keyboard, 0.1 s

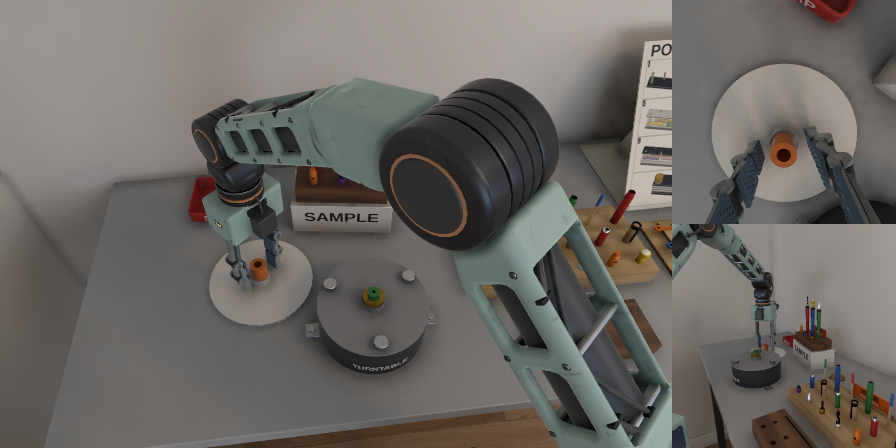R -140 656 473, -1 100 0, 67 0 74, 51. Base. Camera 695, -1 76 65, 100 2 0

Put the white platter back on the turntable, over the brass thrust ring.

> f1
